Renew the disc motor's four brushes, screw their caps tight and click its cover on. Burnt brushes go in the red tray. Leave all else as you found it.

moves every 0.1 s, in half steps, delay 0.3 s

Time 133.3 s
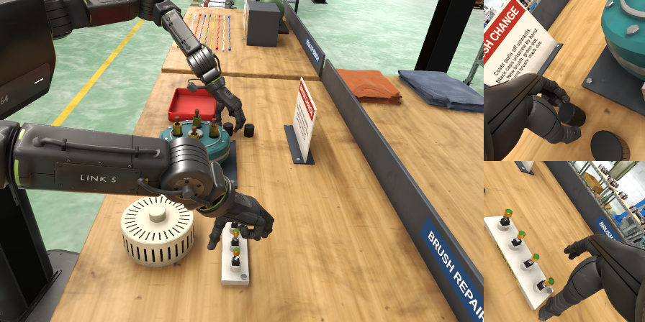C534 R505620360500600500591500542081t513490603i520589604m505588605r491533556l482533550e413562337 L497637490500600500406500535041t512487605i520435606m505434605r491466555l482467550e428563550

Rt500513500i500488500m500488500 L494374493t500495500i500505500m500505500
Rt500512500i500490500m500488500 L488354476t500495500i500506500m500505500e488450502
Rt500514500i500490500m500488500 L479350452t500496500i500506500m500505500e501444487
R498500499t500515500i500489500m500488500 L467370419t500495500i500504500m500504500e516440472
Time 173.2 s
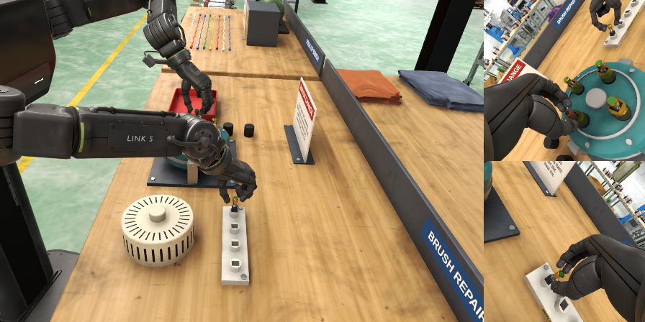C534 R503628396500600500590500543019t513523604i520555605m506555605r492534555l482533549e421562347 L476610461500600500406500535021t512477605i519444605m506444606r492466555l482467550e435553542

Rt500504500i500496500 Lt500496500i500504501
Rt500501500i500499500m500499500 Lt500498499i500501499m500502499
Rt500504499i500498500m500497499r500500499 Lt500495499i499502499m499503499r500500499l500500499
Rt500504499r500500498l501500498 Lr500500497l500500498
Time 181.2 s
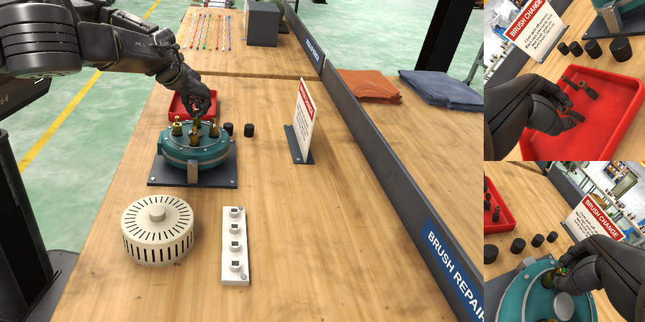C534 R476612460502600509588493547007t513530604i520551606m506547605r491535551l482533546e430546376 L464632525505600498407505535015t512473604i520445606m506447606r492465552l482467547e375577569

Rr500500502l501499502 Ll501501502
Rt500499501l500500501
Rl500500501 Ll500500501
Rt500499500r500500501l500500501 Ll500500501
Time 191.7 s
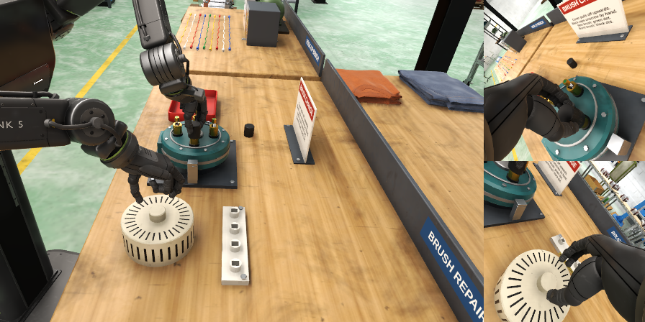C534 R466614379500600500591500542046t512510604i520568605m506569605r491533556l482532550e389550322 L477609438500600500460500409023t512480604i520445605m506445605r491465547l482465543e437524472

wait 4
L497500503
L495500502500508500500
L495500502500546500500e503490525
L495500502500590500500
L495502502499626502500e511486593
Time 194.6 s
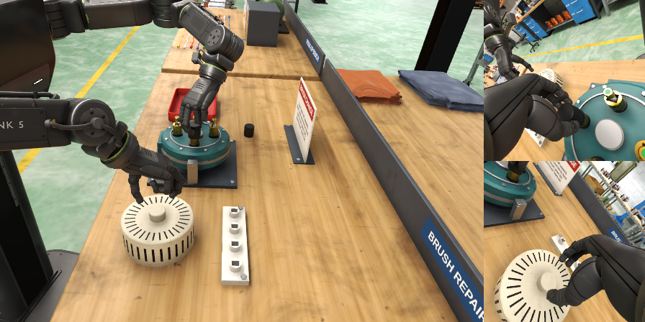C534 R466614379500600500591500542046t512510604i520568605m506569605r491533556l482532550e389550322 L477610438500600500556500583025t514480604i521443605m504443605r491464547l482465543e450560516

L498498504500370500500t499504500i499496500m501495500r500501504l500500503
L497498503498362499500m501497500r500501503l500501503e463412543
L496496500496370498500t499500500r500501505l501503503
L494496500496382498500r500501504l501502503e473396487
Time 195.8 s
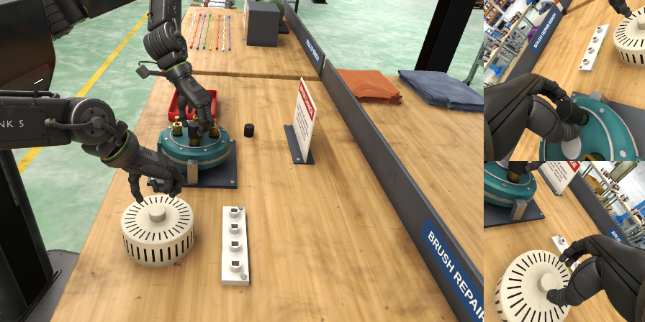C534 R466614379500600500591500542046t512510604i520568605m506569605r491533556l482532550e389550322 L477610438498600501411498545036t513484604i520437605m505436605r492466555l482467549e443538518

L498496504503352499500t500496500i500505500m500505500e468454337
L497496501503352499500e463474346
L496496498501374498500t500496500i500505500m500505500e466490373
L496496498501418498500t500498500i500501500m500501500
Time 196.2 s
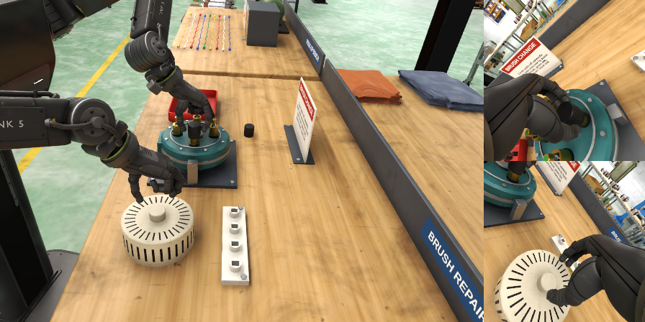C534 R466614379500600500591500542046t512510604i520568605m506569605r491533556l482532550e389550322 L477610438499600499407499464036t513484604i520437605m505436605r492466555l482467550e443528495

L496496498500480500500t501490498i500503499m500503498r500500499l500500499
L497498503500550500500t502481495i499508498m500507497r500500497l500500498
L498500506500604500500t503476492i498512496m500511495
L496500505502634501500m500510496l501500498e520496608
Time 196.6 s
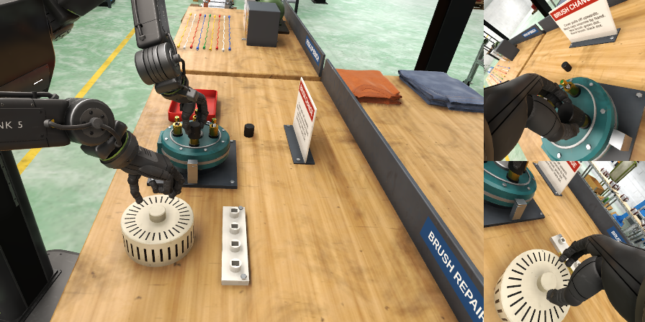C534 R466614378500600500591500542046t512510604i520568605m506569605r491533556l482532550e389550322 L477610438500600500454500411028t512482604i520442605m505442605r492466555l482467550e438525474

L497498503502644501500t502475492i499512497m500511497r500500498l501500498e532520641
L497498501499646502500m500510497r500500498e541554667
L497498501497646501500t499476491i499514496r500500498l500500498e530568671
L497500501498646499500t499478493i498511497m500509497r500500498l500500498
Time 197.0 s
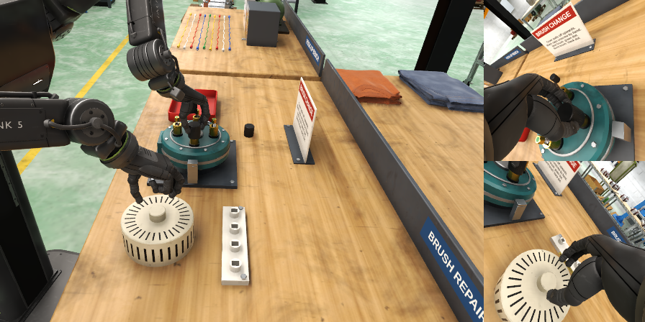C534 R465614378500600500591500542046t512510604i520568605m506569605r491533556l482532550e389550322 L477610438500600500422500437023t514479604i519443605m505444604r492466553l482467548e437521481

L497500503499644497500t499483495i498509498m500507498r500500498e504572640
L497500503498640499500t499487496i499507498m500506498r500500498l500499498
L496500505498632499500t498491498i499506499m500504499r500499498
L498500504498626499500t499494499i499505499m500504499e500556556
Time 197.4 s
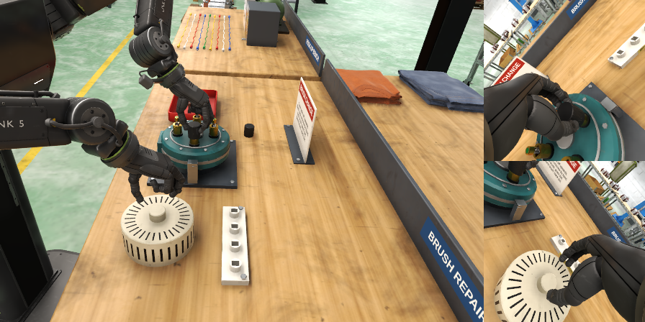C534 R466614379500600500591500542046t512510604i520568605m506569605r491533556l482532550e389550322 L477610438499600500401499515023t513478604i520443605m505443605r492466550l482467545e442530508

L499500502496620498500t500491498i499508498m500507498l500499499
L499500502498624499500t501485496i499511497m500510497r499499499
L499500502497632501500t501482494i499512497m500511496
L498500504497642503500t501480493r500499499
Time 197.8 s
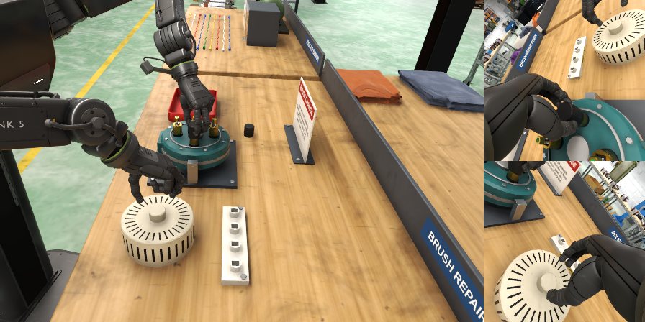C534 R466614379500600500591500542046t512510604i520568605m506569605r491533556l482532550e389550322 L477610438499600502433498574024t512478604i520442605m505441605r492466548l482466544e442538523

L497500503494646504500t501482494i498511497e542578431
L497498503494620504500t500491498i499505499m500505499
L496498500495574502500t500501500i500501500m500501500
L497498503497506501500t500501500i500499500m500499500
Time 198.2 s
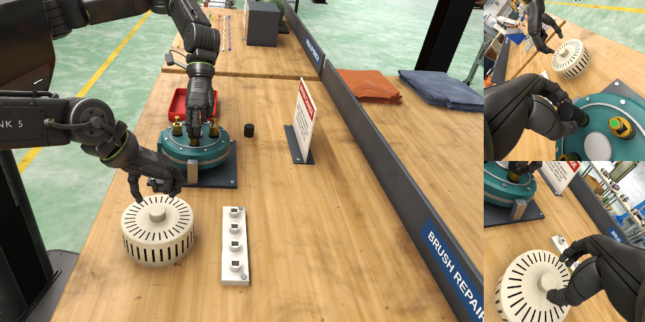C534 R466614379500600500591500542046t512510604i520568605m506569605r491533556l482532550e389550322 L477610438501600503508497600023t512478604i521443605m505442605r491465547l482465543e446554524

L497500503500440500500t500501500i500498500m500498500r499500500
L497500503500394500500t500501500i500497500m500497500e473462560
L497498503498372499500t500503500i500496500m500497500
L497496501496370498500m500497500e466412535
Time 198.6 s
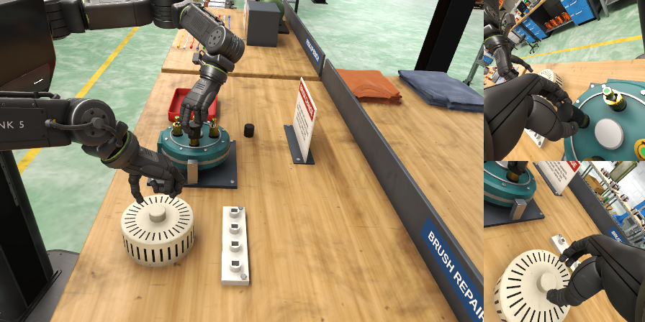C534 R466614379500600500591500542046t512510604i520568605m506569605r491533556l482532550e389550322 L477610438500600500554500584026t512480604i520442605m505442605r492464547l482465543e450560516

L497496501496378498500
L496496498496386498500t500502500m500499500r500500501l500500501e478408486
L494498500497386501500r500501503l500501503e492454482
L496496498497384501500t501501500
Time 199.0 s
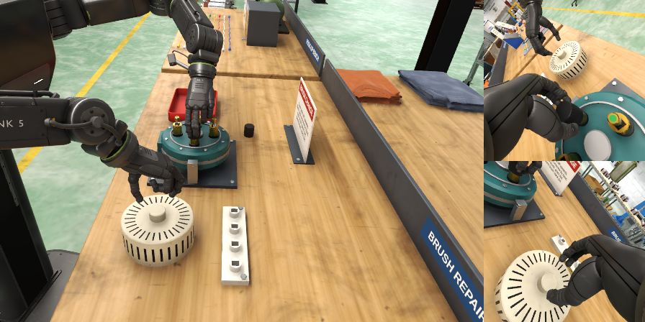C534 R466614379500600500591500542046t512510604i520568605m506569605r491533556l482532550e389550322 L477610438500600502492498600032t512482604i521438605m505438605r491465547l482465543e444551526

L500496500496376498500m501500500r500501505l501501504
L503494499497370497500l500500503
L501496498500364496500r500500503e522474401
L499498497501362498500i499500500l500500501e509444369
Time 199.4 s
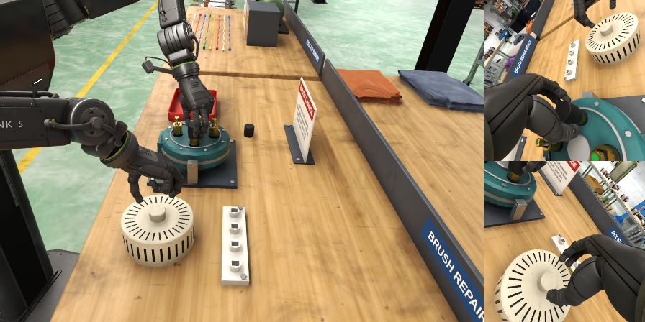C534 R466614379500600500591500542046t512510604i520568605m506569605r491533556l482532550e389550322 L476610438499600502433498574035t512484604i521437605m505437605r491465549l481466545e442540524

L496498498501362498500r500500502l501500501e487418339
L499496502502360496500e475426336
L499494502503360497500l500500501e470448342
L498496504503360499500t500499500i500502500m500502500r500500501l500501501e468470352
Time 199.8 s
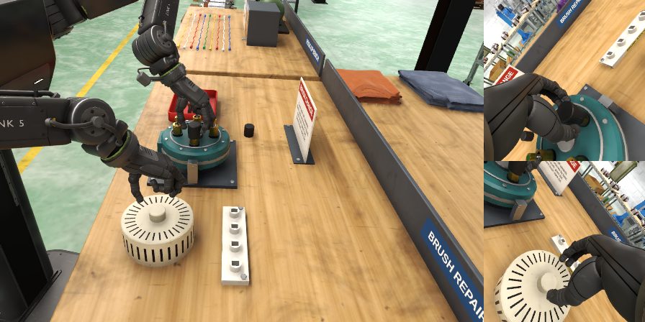C534 R466614379500600500591500542046t512510604i520568605m506569605r491533556l482532550e389550322 L477610438499600500400499509035t513484604i520437605m506437605r491466553l481466548e445536510

L497498501502362501500t500496500i500505500m500505500e465486360
L496498500502364501500i500505500e456494362
L494496498500398500500t500499500i500501500m500501500e462500393
L497496497498440499500t502492499i500503499m500502499r500500499
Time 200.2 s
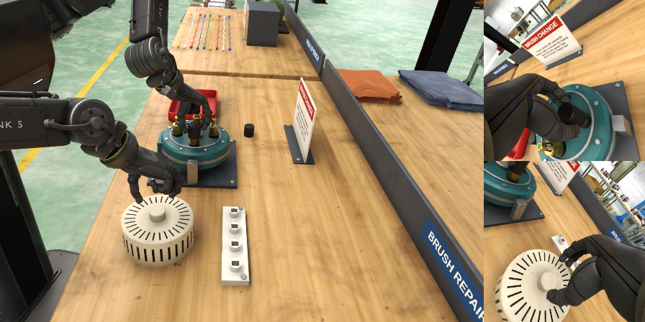C534 R466614379500600500591500542046t512510604i520568605m506569605r491533556l482532550e389550322 L477610438500600500424500435034t513484604i520437605m506437605r491466555l482467549e441526485

Lt502482496i499507498m499506497r500500497l501499498
Lt503473491i499513496m499512495
L497498503
Li499513496m500510497r500500498l500500498
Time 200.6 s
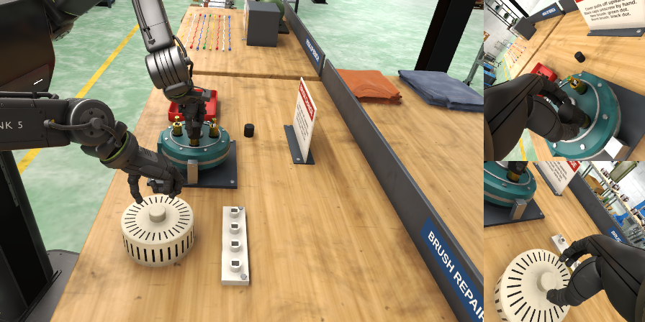C534 R466614378500600500591500542046t512510604i520568605m506569605r491533556l482532550e389550322 L477610438500600500476500403028t512482604i520442605m506441605r491466555l482467550e435524467

L497498503502518501500r500500498e503500508
L498498504502560501500r500500498l500500498e517496546
L498498504500602500500t503477492i498512497m500509497r500500498l501499498e523488581
L498498504498632499500t502479493i498511497m500508497r500500498
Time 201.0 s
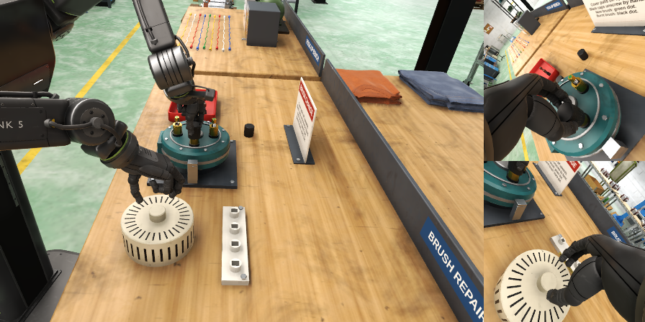C534 R466614379500600500591500542046t512510604i520568605m506569605r491533556l482532550e389550322 L477610438500600500479500402023t512479604i520443605m505444604r491466552l482466547e435525466

L498498504498644499500t502482495i498508498m500506498r500499498l500499498e523494620
L497500501500646500500t501485496i499506498m500504499r500499498e530516640
L497500501500646500500t500488497i499505499m500503499e538548663
L497500501498646499500t500489497m500503499r500499499l500500499e531568669
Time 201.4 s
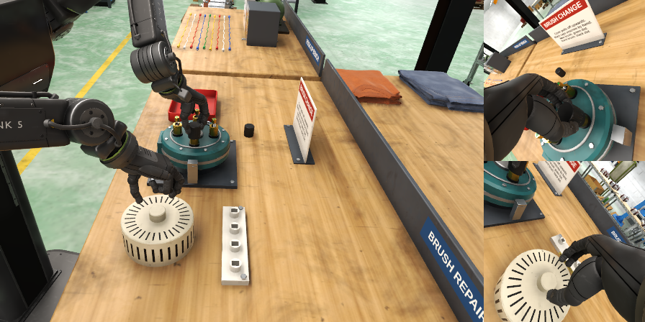C534 R466614379500600500591500542046t512510604i520568605m506569605r491533556l482532550e389550322 L477610438500600500431500428023t513479604i520443605m505444604r492466549l482466545e437522476

L497498501498648499500t500485496i499508498m500505498r500499499e520578664
L497500503498648499500t501478493i499513497m500509497e504574645
L497500503498644499500t502476492i499514496m500511496e497572620
L495500502498634499500t502476492i498515496m500512496e495564589
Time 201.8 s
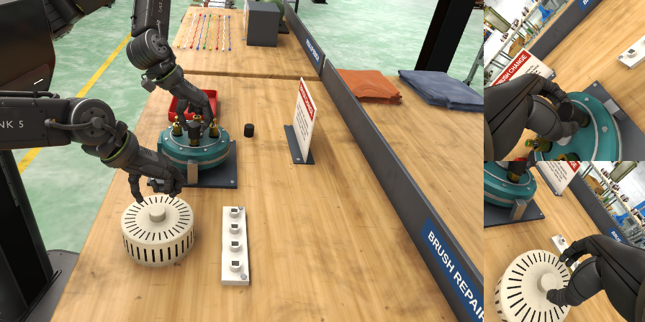C534 R466614379500600500591500542046t512510604i520568605m506569605r491533556l482532550e389550322 L477610438499600501400499503024t513479604i520442605m505443605r492465548l482465543e442527500

L497500501498626499500i498516495
L497500501498620499500t502479493i498515496
L497500501496620498500t502482495i498512497m500510497
L497500501496626500500t502486496i498509498m500508498
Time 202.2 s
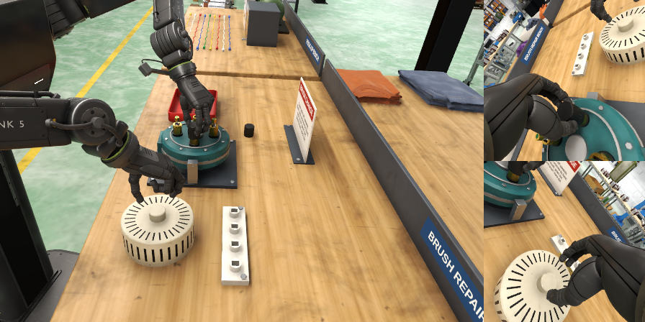C534 R466614379500600500591500542046t512510604i520568605m506569605r491533556l482532550e389550322 L477610438499600502426498568023t512477604i520442605m505442605r492464547l482465543e442538521

L497500503497634503500t502490497i499507498m500506498
L497500503497642503500t502493499i499506499m500504499
L495500502497646503500t502494499i499506499e542552405
L495500502497626503500t501497499i499503499m500503499e532516403
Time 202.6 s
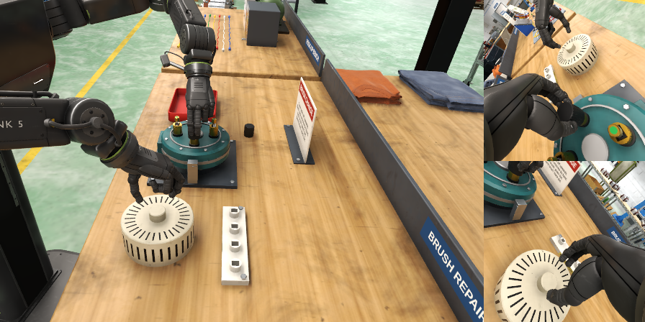C534 R466614379500600500591500542046t512510604i520568605m506569605r491533556l482532550e389550322 L477610438501600502495498600024t511478604i520442605m506442605r492464547l482465543e444550526

L495500502497582503500t500499500i500501500m500501500
L495498502499520502500t500500499i500499500m500499500e503484477
L496498505500450500500t500501500i500498500m500498500
L496500505500396500500i500497500m500497500e474466572
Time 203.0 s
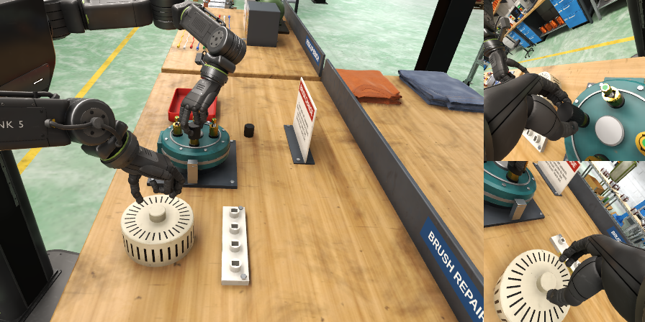C534 R466614378500600500591500542046t512510604i520568605m506569605r491533556l482532550e389550322 L477610438501600500566499575025t512480604i520442605m505442605r492464547l482465543e450560514

L498498504500368500500t500501500i500497500m500497500
L497498501498362499500t500503500i500496500m500496500e460426564
L498496499496370498500
L496496498496380498500e460372487
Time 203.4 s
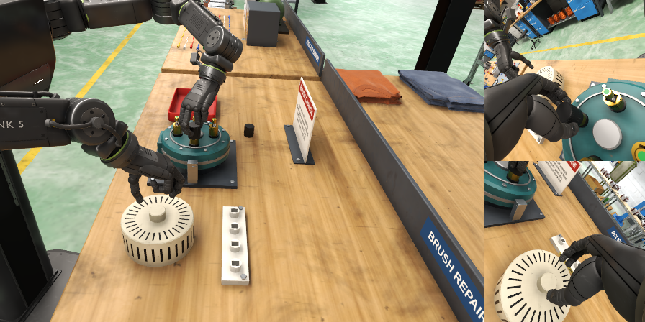C534 R466614379500600500591500542046t512510604i520568605m506569605r491533556l482532550e389550322 L477611438501600501543498590030t512481604i520439605m505439605r492464547l482465543e449557516

L496496498496392498500i501500500m500501500r500501504l501502502e459358448
L495496502496400500500t501501500i500501500m500501500r500501503l500501504e464378435
L495496502497406501500r500502504l500501503e484438456
L496498500497398501500r500501504l500500502e509506484
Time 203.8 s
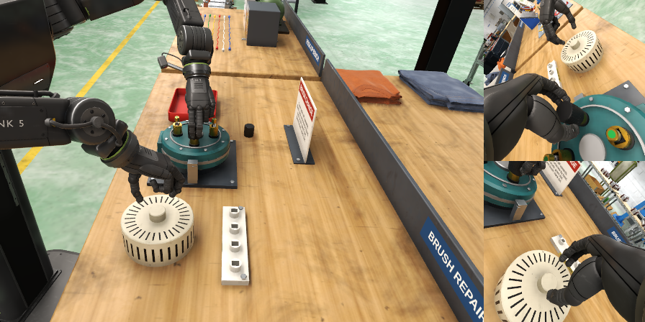C534 R466614379500600500591500542046t512510604i520568605m506569605r491533556l482532550e389550322 L477611438500600502471498596035t512484604i520436605m505436605r492464547l482465543e443542523

L500498500498380499500l500500501e530544484
L504496502497364497500r500499503l500500501
L503494499498356495500r500500502l500500501e527508414
L499494497500354496500l500500501e514482378
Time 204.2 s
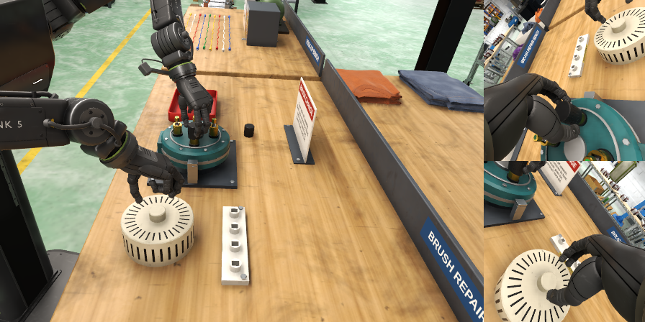C534 R466614379500600500591500542046t512510604i520568605m506569605r491533556l482532550e389550322 L476611438498600502424498565035t512484604i520437605m505437605r492466553l482467547e439528516

L496496498502354496500l501500501e499468357
L496498500503354499500l501500502e484462346
L497500503503354499500i500501500e472466345
L497498501503354499500t500496500i500506500m500505500e466480349
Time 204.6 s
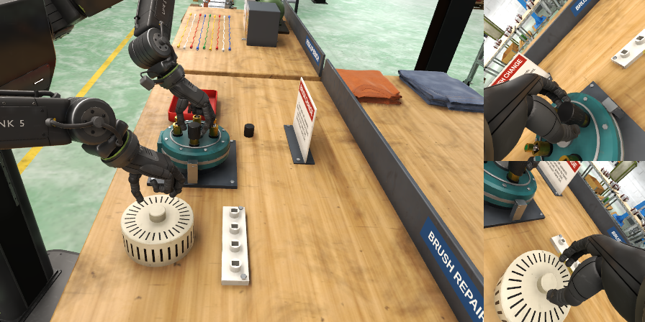C534 R466614379500600500591500542046t512510604i520568605m506569605r491533556l482532550e389550322 L477610438499600499400499500035t512484604i520437605m505437605r492466555l482467548e444531505

L497498501503354499500e456490351
L496496498500382500500t500499500i500505500m500505500e458496378
L497496497498426499500t501497500i500501500m500501500
L496496498498496499500t502488498i499504499m500503499r500500498l500500499e493498486
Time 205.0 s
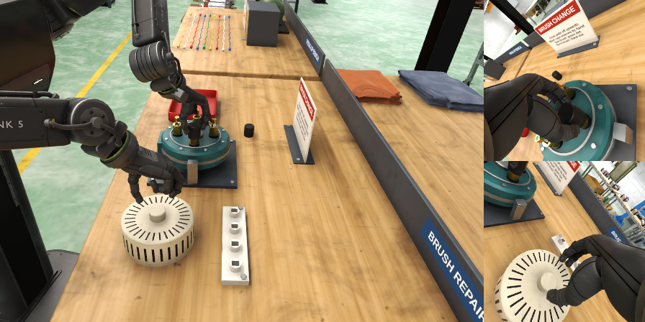C534 R466614379500600500591500542046t512510604i520568605m506569605r491533556l482532550e389550322 L477611438500600500441500420031t512483604i520440606m505439605r492466555l482467549e440525481

L497498503499564502500t502479495i499509497m499507497l500500498e514494549
L498498504500612500500t503476492i499512496m499510496r500500497
L499498502500636500500i499512496l500500498e519484605
L497498501498644499500t502474491i498513496m500510497r500500498l501500498e530504630
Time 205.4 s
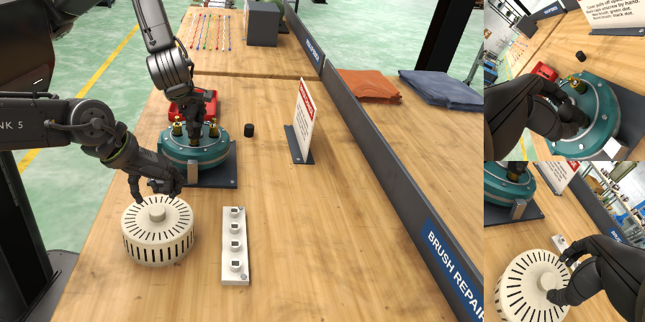C534 R466614378500600500591500542046t512510604i520568605m506569605r491533556l482532550e389550322 L477610438500600500472501404025t513480604i520443605m505443605r492466554l482467549e435525467

L497498501499646502500r500500498e539530655
L497498501497648501500t501475491i498514496r500500498l500500498e536552667
L497498501498648499500t500478493i499512497m500508497r500500498e527572669
L495498502498648499500t499483496i499509498m500506498r500500498l500500498
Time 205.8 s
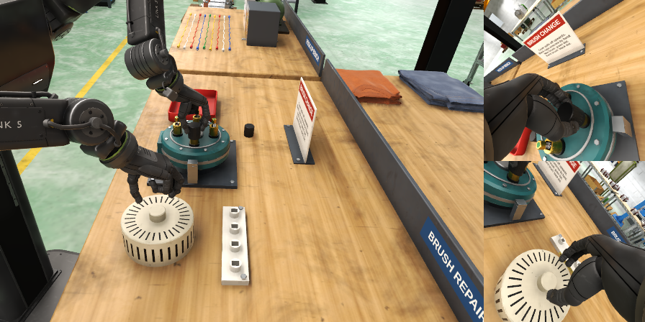C534 R465614379500600500591500542046t512510604i520568605m506569605r491533556l482532550e389550322 L477610438500600501414500449023t513479604i520443605m505444604r492467552l483467546e438522482

L495498502498646499500t499488497i499507498m501504498r500499498l500499498e501572637
L497500503498640499500t500492498i499506499m501503499
L497500503498632499500t500495499i499505499m501503499
L498500504498624499500t501496499r499499499l500499500e503560551
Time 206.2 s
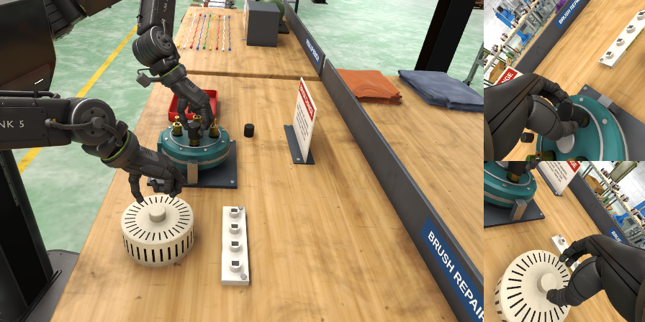C534 R466614379500600500591500542046t512510604i520568605m506569605r491533556l482532550e389550322 L477610438499600501405499530023t512479604i521443605m505443605r492467549l482467544e443531509

L499498502496620498500t501492498i498509498m500507498
L499500502496622500500t502485496i498513497m500510497r500499500
L498498504496628500500t502478492i498515495m499513495r500499500
L497498503497636503500m499512496
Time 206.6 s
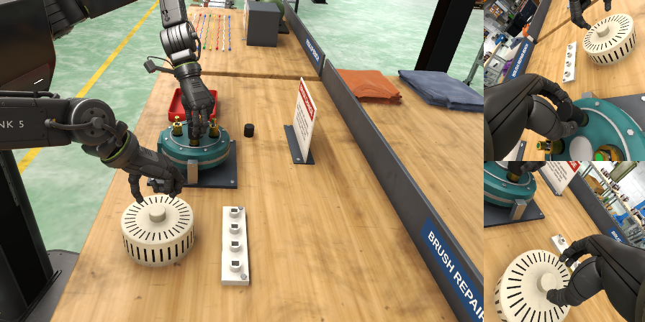C534 R466614379500600500591500542046t512510604i520568605m506569605r491533556l482532550e389550322 L477610438500600502450498587025t512479604i521442606m506441605r492465548l482465543e442539523

L497498503497644503500t502480493m500511496r500499499e538570429
L495498502497646503500t502483495i498513497m500510497e541538398
L495498502497614503500t501492498i499506499m500505499e530512406
Lt501500500i500499500m499500500r500501500
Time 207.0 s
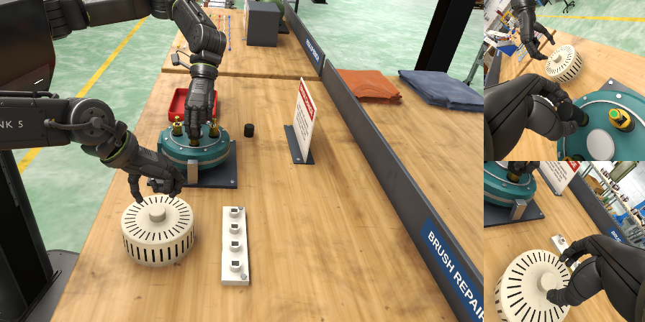C534 R466614379500600500591500542046t512510604i520568605m506569605r491533556l482532550e389550322 L477610438501600502510498599023t512478604i521443605m505443605r492464548l482465543e446555524

L497498503498494499500t501500500i500498500m500499500
L497498503500430500500t500501500i500497500m500498500e482482553
L497498503500384500500i500497500m500497500
L497498503498362499500t500503500i500496500m500496500e462442580
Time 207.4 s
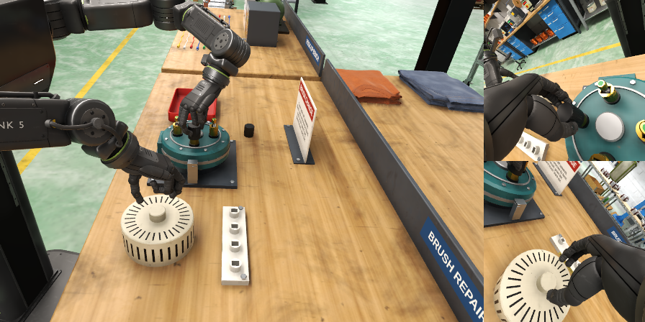C534 R466614379500600500591500542046t512510604i520568605m506569605r491533556l482532550e389550322 L477610438500600500571500570026t512480604i521442606m504442605r492464547l482465543e451559511

L497498501498362499500
L496496498496372498500t500502500e461392521
L497496497496384498500r500501503l500500501e461362473
L496496498496396498500t501501500m501500500l501502503e460358440
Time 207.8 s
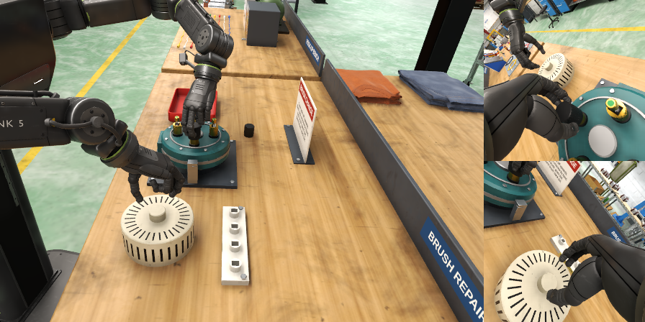C534 R466614379500600500591500542046t512510604i520568605m506569605r491533556l482532550e389550322 L477611438500600502518498598032t512482604i521438606m504438605r492465547l482465543e447555521

L495496502496404500500i499500500r500501506l500501503e470396442
L494496504497406501500l500501504e490460468
L497496501498392499500t500501500l500501503e517524490
L502496501499374497500r500500502e533544477
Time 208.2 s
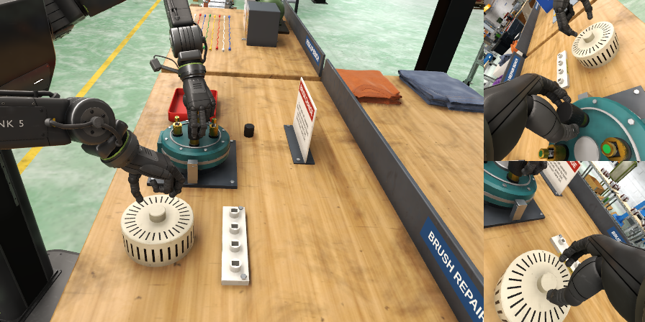C534 R466614379500600500591500542046t512510604i520568605m506569605r491533556l482532550e389550322 L477611438500600502453499588034t512483604i521437606m505437605r492466550l482466545e441534520

L504496502497360497500l500500501
L503496499498356495500l500500501e523498399
L496498498499354497500e505466363
L496496498501354498500e488450343
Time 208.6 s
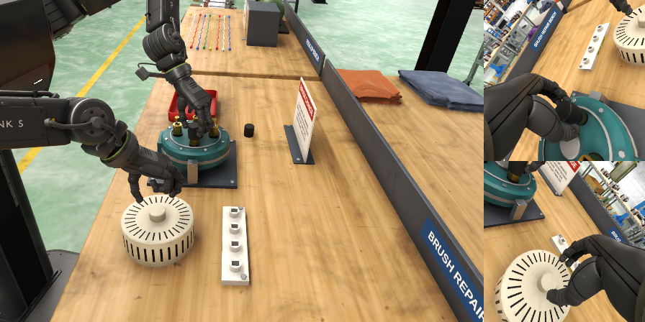C534 R466614379500600500591500542046t512510604i520568605m506569605r491533556l482532550e389550322 L476611438498600502415498553035t512484604i520437606m505437605r492466554l482467549e441532516

L496496500503354499500e476456340
L497496501503354499500t500499501i500503500m500502500e469472346
L497498503503354499500t500496501i500506500m500505500e467490356
L496498500501358498500t500495500i500506500m500505500e457496359
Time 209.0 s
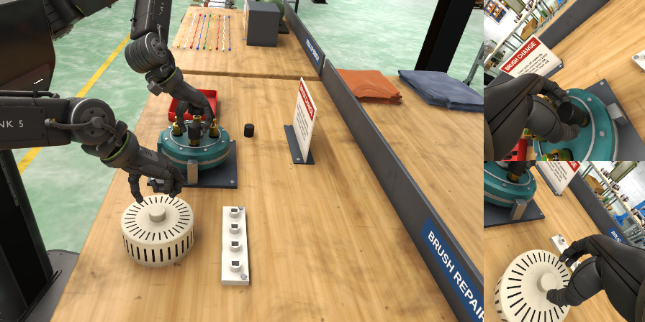C534 R466614379500600500591500542046t512510604i520568605m506569605r491533556l482532550e389550322 L477611438499600499407499464035t512484604i520437606m505437605r492466555l482467549e443529497

L496498498500394500500t500498500i500502500m500501500e462500393
L497496497t502492498i500502499m500501499
Lt503483496i499506498m500505498r500500498l501500498
Lt503475492i499512496m499510496
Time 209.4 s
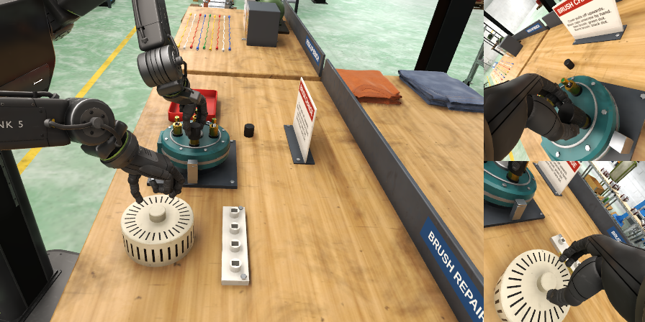C534 R466614379500600500591500542046t512510604i520568605m506569605r491533556l482532550e389550322 L477611438500600501463501407029t511483605i520443606m505441605r492466555l482467549e438525474

Lt503476492i498513496m499510496r500500497
Lt503474491i498514496m500510497l501500498
L498498504500520500500t504471489i498516495m500511496r500500498e506500516
L498498504500564500500r500500498l500500498e519496553
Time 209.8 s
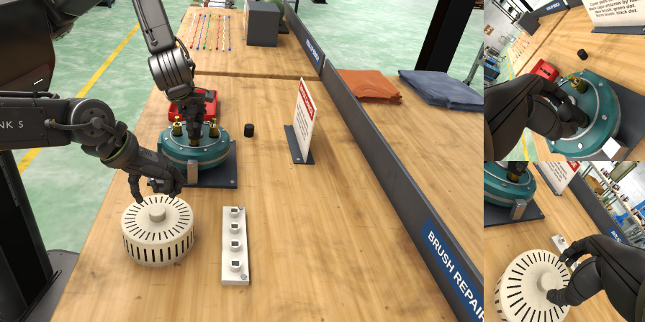C534 R466614379500600500591500542046t512510604i520568605m506569605r491533556l482532550e389550322 L477611438500600500479500402024t512479604i520443605m505444604r492466553l482467548e435525466

L498498504500606500500t503478493i499511497m500507497r500500498l500500498e523488585
L499498502498634499500t502486496i499507498m500503499r500500498
L497498501498644499500t502488497i499506499m500502500r500500498l500499498e524496623
L497498501500646500500t502490498i499505499m500501500r500499498e529516642
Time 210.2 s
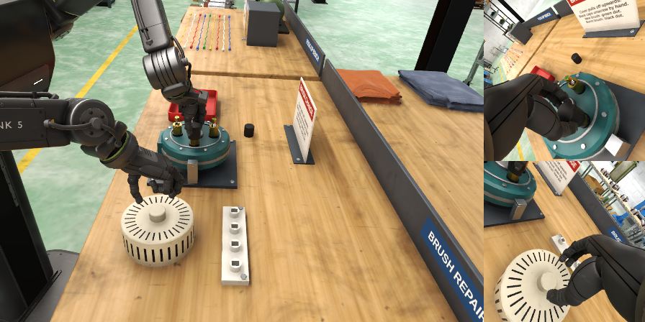C534 R466614378500600500591500542046t512510604i520568605m506569605r491533556l482532550e389550322 L477611438500600501468500405023t511479604i520443605m505444604r492466551l483467546e436524468

L497498501499646502500t501491498i499504499m500501500e537550665
L497498501498646499500t500493499i499506499l500499499e530570671
L497498501498646499500t500490498i499507498m500503499r499499499e518578664
L497500503498646499500t501484496i499510497m500506498
